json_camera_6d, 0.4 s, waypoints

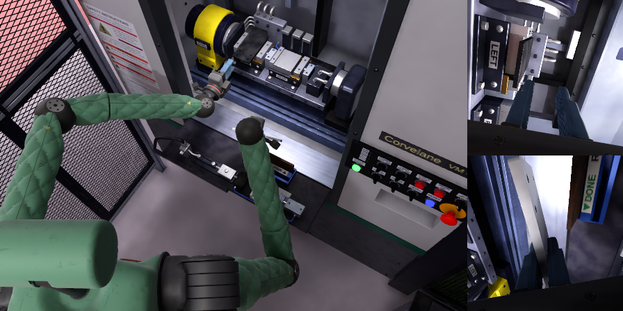R 85 -74 1482, 17 0 99, -25 97 4, 8. L -12 -346 1586, 48 -79 37, -9 -47 -88, 28. Base. Camera 1468, -9 -46 -88
{"right": {"position": [0.085, -0.074, 1.482], "rotation": [0.953, 0.253, -0.166, -0.249, 0.968, 0.044], "gripper": 0.008}, "left": {"position": [-0.012, -0.346, 1.586], "rotation": [-0.873, -0.390, 0.293, -0.087, -0.466, -0.880], "gripper": 0.028}, "base": [0.000, 0.000, 0.000]}

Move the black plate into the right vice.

{"right": {"position": [0.073, -0.038, 1.493], "rotation": [0.865, 0.402, -0.302, -0.484, 0.827, -0.287], "gripper": 0.000}, "left": {"position": [-0.012, -0.345, 1.586], "rotation": [-0.873, -0.391, 0.293, -0.087, -0.466, -0.880], "gripper": 0.028}, "base": [0.000, 0.000, 0.000]}
